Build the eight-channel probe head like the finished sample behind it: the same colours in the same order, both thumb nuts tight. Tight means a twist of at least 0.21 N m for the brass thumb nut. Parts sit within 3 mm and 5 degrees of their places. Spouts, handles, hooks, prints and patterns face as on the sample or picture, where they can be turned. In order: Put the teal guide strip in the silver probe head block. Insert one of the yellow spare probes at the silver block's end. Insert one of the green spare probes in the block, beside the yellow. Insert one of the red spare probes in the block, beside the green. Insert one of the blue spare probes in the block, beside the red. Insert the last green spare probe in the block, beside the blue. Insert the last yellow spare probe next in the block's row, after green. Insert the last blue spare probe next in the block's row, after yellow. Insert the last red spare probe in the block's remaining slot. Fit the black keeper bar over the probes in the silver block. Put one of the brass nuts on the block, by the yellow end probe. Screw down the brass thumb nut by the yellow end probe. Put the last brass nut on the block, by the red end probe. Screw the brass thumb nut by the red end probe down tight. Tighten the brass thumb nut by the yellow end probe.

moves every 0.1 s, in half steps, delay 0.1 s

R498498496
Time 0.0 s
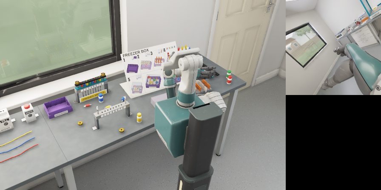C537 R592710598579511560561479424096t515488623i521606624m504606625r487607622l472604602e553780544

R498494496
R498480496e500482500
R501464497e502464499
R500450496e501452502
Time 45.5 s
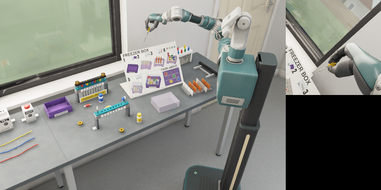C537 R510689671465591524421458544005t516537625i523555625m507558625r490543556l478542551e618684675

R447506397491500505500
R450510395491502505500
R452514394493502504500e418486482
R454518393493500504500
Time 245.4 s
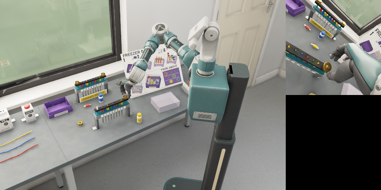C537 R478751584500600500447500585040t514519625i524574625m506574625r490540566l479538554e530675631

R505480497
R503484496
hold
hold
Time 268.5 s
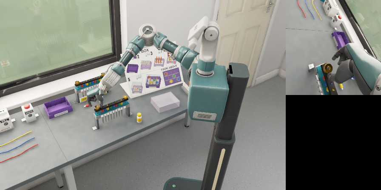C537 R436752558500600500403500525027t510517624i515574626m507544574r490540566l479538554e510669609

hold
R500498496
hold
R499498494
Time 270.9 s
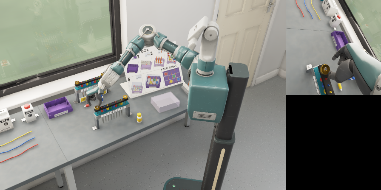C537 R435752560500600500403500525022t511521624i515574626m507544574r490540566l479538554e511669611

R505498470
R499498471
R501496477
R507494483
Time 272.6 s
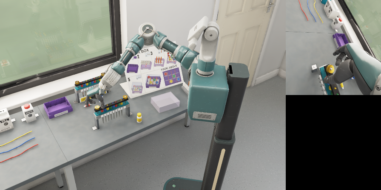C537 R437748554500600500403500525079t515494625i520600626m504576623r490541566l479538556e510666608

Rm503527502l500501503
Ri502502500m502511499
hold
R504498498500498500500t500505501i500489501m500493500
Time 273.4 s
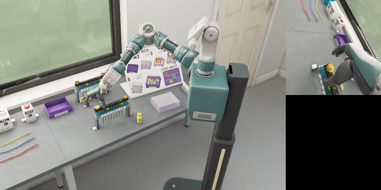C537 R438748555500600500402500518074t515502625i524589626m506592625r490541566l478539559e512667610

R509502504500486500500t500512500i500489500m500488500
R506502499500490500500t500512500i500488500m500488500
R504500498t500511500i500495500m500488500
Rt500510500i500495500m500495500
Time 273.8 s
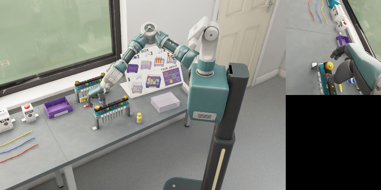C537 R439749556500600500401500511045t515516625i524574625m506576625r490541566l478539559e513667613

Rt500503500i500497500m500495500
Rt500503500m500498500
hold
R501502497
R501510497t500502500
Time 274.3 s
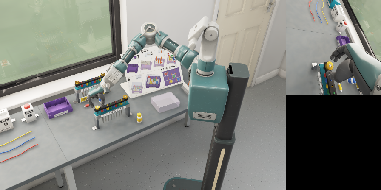C537 R439749556500600500401500511036t515521625i524571625m506572625r490541566l478539559e513667613

R501516497
R502518499
R502514499
hold
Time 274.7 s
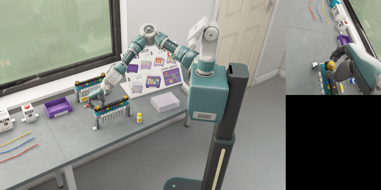C537 R439752556500600500401500511034t515522625i524571625m506572625r490541566l478539559e512669612

hold
hold
Rt500506500i500494500m500494500
Rt500512500i500489500m500489500
Rt500512500i500488500m500488500
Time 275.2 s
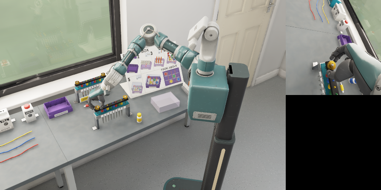C537 R439752556500600500401500511025t515527625i524566626m506566626r490541566l478539559e512670612

Rt500508498i499497499m500498499
Rt502522491i498493496m499493495r500500497l501501498
Rt504535484i497487494m499487492
R501498497501510502500t504536483i498484493m499486492r500500497l501500497
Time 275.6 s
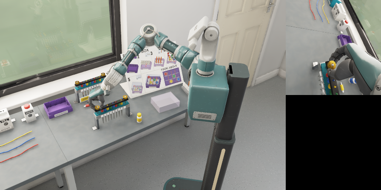C537 R439752556500600500401500511019t515530624i523564625m506564624r490541564l479540558e512670612

R499498498501526502500t504537483i498481493m500483492r500500497l500500498e487494480
R497498499500540500500l500500498
R497496499502548499500t505536483r500500497l500500498
R499498498502550499500t506537483i496483494r500500497l501501498
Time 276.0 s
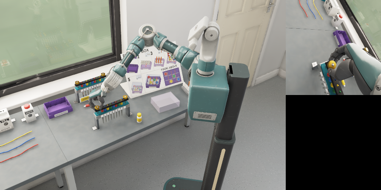C537 R439752556500600500406500534018t513530624i525562624m507564624r490540561l479540555e509669608

R500498500503548501500
R500498500501544502500t508537482i496484494r500501497l500501498e480500465
R500498500500542500500
R500498500500540500500
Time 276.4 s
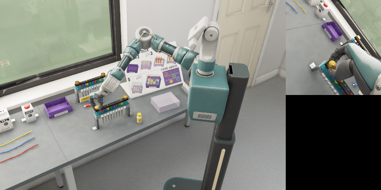C537 R439752556500600500421500562019t513530624i524563625m507564624r490541557l479541553e505669601

R500496500502538499500t508537483r499501499l500501498
R500496500503534501500
R498498501501530502500
R498496501501528502500t508538482r500501499
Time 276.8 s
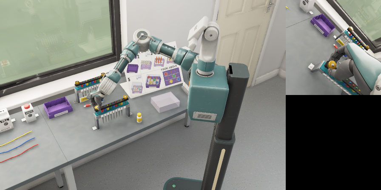C537 R439752556500600500438500578019t513529624i524562625m507564624r490542557l478542551e502671596

R498496501500526500500
R498498501500526500500
R498496501500526500500e491502478
R498496501503526501500
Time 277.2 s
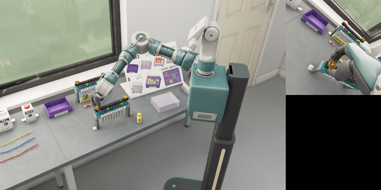C537 R439752556501600499452501588019t513529624i524562625m507564624r490543556l478542551e501672593

R498496501503526501500t510538482
R498496501501522502500
R498496501500516500500
R498496501500512500500
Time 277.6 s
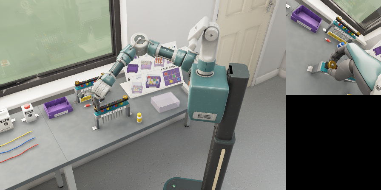C537 R439752556501600500465500594019t514529624i524562625m507564624r490543556l478542551e499673590

R498498501501510502500
R498496501501510502500
R498496501501510502500
R502500499500498500500
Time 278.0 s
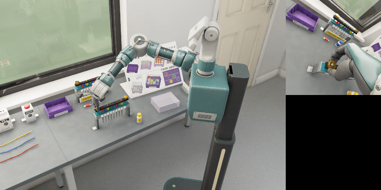C537 R439752556501600500471500596019t514529624i524562625m507564624r490543556l478542551e499674589

hold
hold
hold
Rt510538482
Rt508529489i497487496m498487495
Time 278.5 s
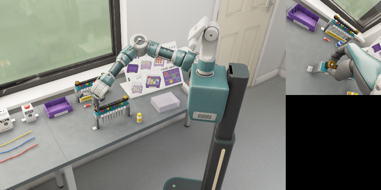C537 R439753556501600500469501595019t515529624i524563625m507564624r490543556l478542551e499674589

Rt503511498i499495499m499495499
Rt499500500i500501500m500501500
Rt499499500
R501500497t500499499i500502499m501502499
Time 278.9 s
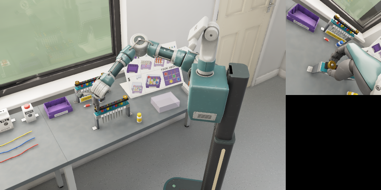C537 R439752556501600500469501595023t514527625i524564625m507565625r490543556l478542551e499674589

Rt501499500i500502500m501503500
Rt501494499i500506500m501506500r500499501l500499501
Rt501494500i500507501m500507501r500497503
Rt500496500i500504501m499504501r500498506l500499504
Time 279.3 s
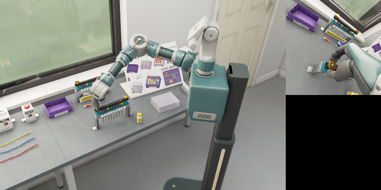C537 R439753556501600500469501595033t515522624i524569625m508570625r490541557l478541551e499674589

Rt500499500i500502500l500499504
R503498496500496500500t500501500r500500503l501499506
R503498496500468500500r500500502
R504498498500440500500r500500502l501499504
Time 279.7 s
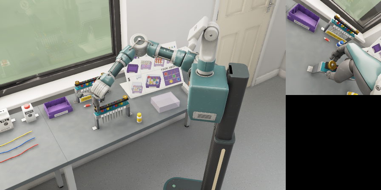C537 R439753555501600500461501592035t515522624i524571625m507572625r490540562l479540557e500673591

R504498500498424501500r500500502l500500502e526482554
R504498498498420501500r500500502
R503500496498420501500r500500502l500500501e532488558
R503500496498420501500r500500502
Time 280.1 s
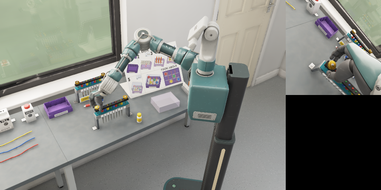C537 R439753556501600500418501558035t515522624i524571625m507572625r490540565l478539559e506670602

R501498497498422501500
R504498498499426503500e532504549
R504498498499452503500
hold
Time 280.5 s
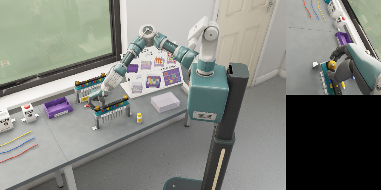C537 R439752556500600500401500515035t515522624i524571625m507572625r490540566l479539560e511670611

hold
hold
R499498498t500502500i500498500m500497500
R497496499501504502500t500508500i500493500m500491500
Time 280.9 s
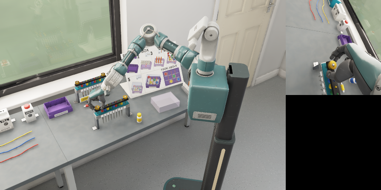C537 R439752556500600499401500512034t515522624i524571625m507571625r490540566l479539560e512670612

R497496499501518502500t500511500i500489500m500488500
R499498498502534499500t500511500i499489500m500492500
R501498497502544499500t500498500i499496500m500499500
R501500497500546500500t501508498i499498499m499495498e478498466
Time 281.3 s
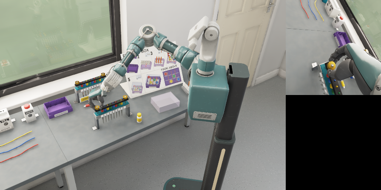C537 R439752556500600500405500531022t513526625i524562626m507564627r490540566l479539560e510670609

R502500499500546500500t505524492i498492496m499487494r500500498l500500498
R503500501502546499500t505532489i498488496m499484493r500500497l501500497
R502500499503542501500t505532488i498488496m499483492
R502498499503540501500t507534486i498487495m498481491r500500497l501501497
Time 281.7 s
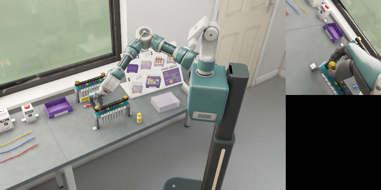C537 R438752555499600500420500559019t512528624i524560625m507564626r490540563l479539557e505670602

R503498501500538500500t509537483i497486494m498479489r500500497
R503498501500536500500t510539482i497485494m498478489l500500498e485504472
R500498500500530500500t510538483r500500497l500500498
R500498500502526499500i497484494l500500498
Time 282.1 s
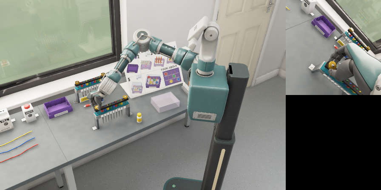C537 R439752555499600500437500577016t511529624i524561625m499560625r490540560l479540555e503671597

R500498500500526500500i497483493m506484492r500501497l500501498
R500498500500526500500
R500498500500524500500t511537483i496482493r500501498l500501498
R497498499500524500500
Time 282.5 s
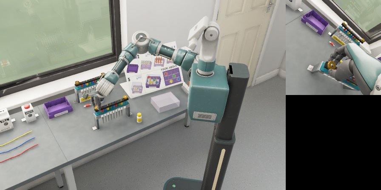C537 R439752556500600500452500587017t511529624i525561625m505560625r490541558l479541552e501672593

R496498497500524500500t511536484i495483493m500484492r499501499
R496498497500524500500e491506478
R498498496501524502500t513534485i496484493m500485492r500501499l500501499
R499498498501524502500
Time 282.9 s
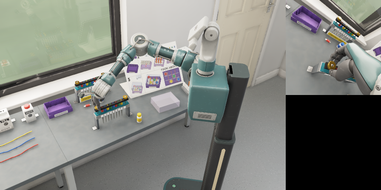C537 R439752556500600501467499594017t508529624i524561625m505561625r490542556l478541551e499674590

R496498497500524500500
R496498497500524500500
R496498497500516500500t517535485i496483493r499501500
hold
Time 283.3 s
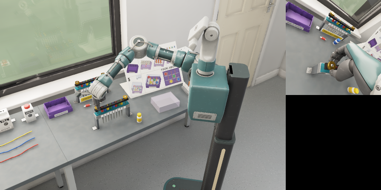C537 R439752556500600501481499598016t507530623i524561625m505561625r490542556l478542551e498675587

Rt519536484m500484492
R498498496
R501500497500500500500
hold
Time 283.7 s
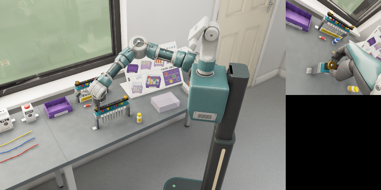C537 R439752556501600501482499598017t509529624i523562625m506561625r490543556l478542551e498676586

Rt518537483i497481492
hold
Rt515532487i498483494m500486494
Rt507514497i499493498m500494498
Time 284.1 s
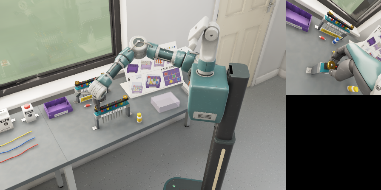C537 R440752556501600501482499598018t510529624i524562625m507561625r490543556l478542551e498676587

Rt499500500i500501500m499500500
Rt499499500m499501500
Rt500499500i500502500m500502500
Rt502499500i500502500m500502500
Rt502496500i500505500m500504500
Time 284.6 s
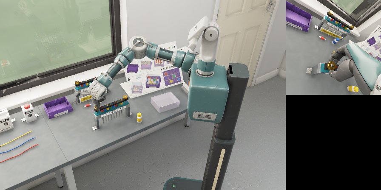C537 R439752556501600501483499598022t508526624i523564625m506563625r490543556l478542551e498676586

Rt505493500i500508500m500509500r500498503l500499501
Rt506495500i500506500m501509499r500498507l501498505
Rt505498500m501505500r500499505l500498504
R504498498500498500500t502501500r500500503l501498506
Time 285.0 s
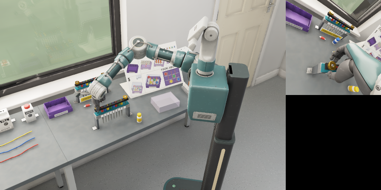C537 R439752556501600501482499598036t513521624i523571625m506572625r490541560l478540554e498676587

R501496497499476503500t501501500r500500502
R498496496499450503500m500499500l501499504
R501498497500434500500r500500502
R502498499500430500500t500501500r500500502e522482547
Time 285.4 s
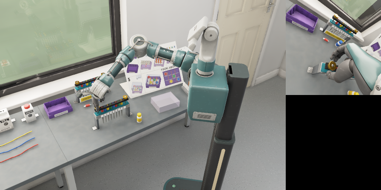C537 R438752556500600500460499592035t515521624i523571625m507572625r490541563l479539559e500673593

R503500496500428500500r500500502
R503498496498428501500
R503500496498430501500e530492554
R502498499498430501500
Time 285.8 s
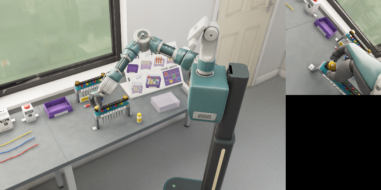C537 R439752556500600500420500560034t515522624i523571625m507572625r490541565l479539560e506671604

R503498496500430500500
R504498498500432500500e531504547
R501498497500452500500
hold
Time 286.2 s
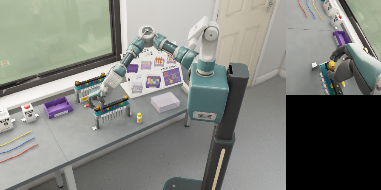C537 R439752556500600500401500516034t515522624i523571625m507572625r490541565l479539560e512670612

R503500496498496501500
hold
hold
R501498497
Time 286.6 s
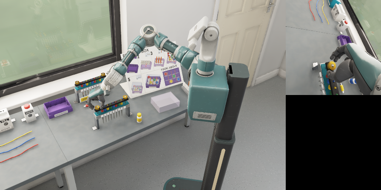C537 R439752556499600500401500511034t515522624i523571625m507572625r490541565l479539560e512671613

hold
Rt500504500i500496500m500496500
Rt500509500i500491500m500490500
Rt500511500i501489500m500488500
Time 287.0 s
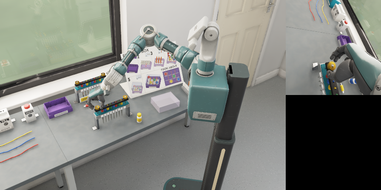C537 R438752556500600499401500512031t515524624i523570625m506570625r490541565l479539560e512671613

Rt500501500i500496500m500498500
Rt501511497i499499499m499498498r500500499l500501499
Rt503526490i498493496m499491494r500500497l501500498
Rt505537483i498487494m499485492l501500497
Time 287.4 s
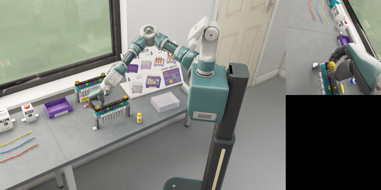C537 R439752556500600499401500512022t515527624i523564625m506564625r490541565l479539559e512671613

Rt504535484r500500497l501500497
R498498501501506502500t503536484i498484494m499482492r500500497
R498498501501518502500i498485495l501500497
R498498501502528499500r500500497e488494481
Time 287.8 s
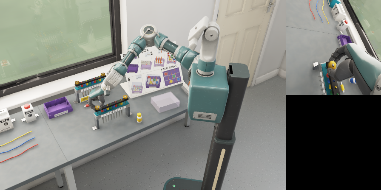C537 R439752555500600499401500513019t516530624i523562624m505564624r490541562l479539556e512671613

R498498501502534499500l500500498
R499498503503532501500
R499498503501524502500r500501498l500501498
R502498499500496500500
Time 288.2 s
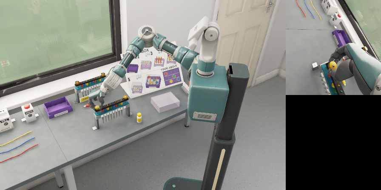C537 R439752555500600500406500534018t511530624i524561624m504564625r490540559l479539553e509670608

hold
Rt509536484m501481491r500501498l500501499
hold
hold
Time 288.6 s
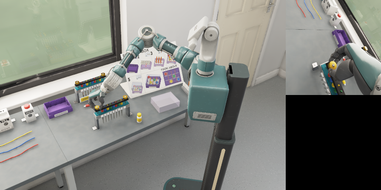C537 R439752555500600500405500530018t512530624i524561624m505564625r490542556l478541551e510671609

R501498502500510500500
R501498506500518500500
R500498504500520500500
R500498504503520501500
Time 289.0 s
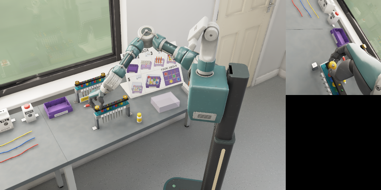C537 R439752555500600499408500538018t512530624i524561624m505564625r490542556l478541551e509671608

R502498504503522501500
R501498502500522500500e491494482
R501498502500514500500
Rt511536484i497485495r499501500l500501500
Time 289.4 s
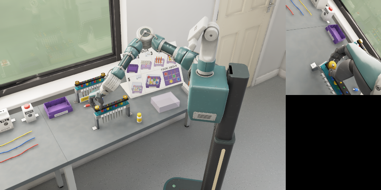C537 R439752555500600500413500549018t511530623i524561624m505564624r490542556l478541551e507670606

hold
hold
R502500499500500500500
Ri496484494
hold
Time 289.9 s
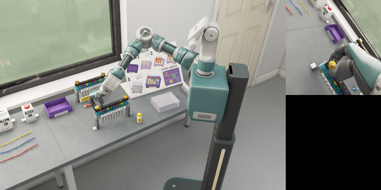C537 R439752555500600500413500549018t511530623i524562625m505564624r489543556l478542551e507670605

hold
R502498499t507523492i498490496m501489495
Rt501504499i500498499m500498499
Rt500499500i501501500m500501500
Rt500499500i500501500m499501500
Rt501499500i500502500m500502500
Rt501499500i500502500m500502500
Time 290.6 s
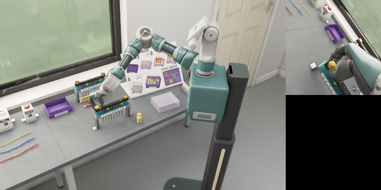C537 R439752556500600500413500549023t511527624i524564625m505566625r489543556l478542551e507670605

Rt502494500i500507500m500506500r500499502l500499502
Rt503494500i499507500m501505500r501497504l501498503
Rt503496500r500498506l501498506
Rr500499504l500500504
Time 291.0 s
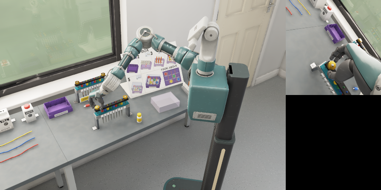C537 R439752556500600500413500549035t514521624i524571625m506571625r490540560l478540554e507670605

Rl500500503
Rt501501501r500500502l500500502
hold
Rr500500502
Ri500500501r500500502l501500501
R502500499500492500500r500500502
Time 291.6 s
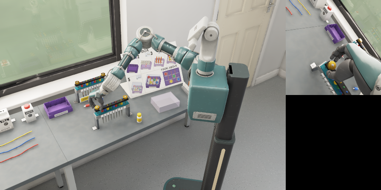C537 R439752556500600500413500549034t515522625i523572625m506571625r490540564l478540558e507670605

R502500499500472500500
R501500502500454500500l500499501
R503498501500446500500e527498538
R502498499501452502500
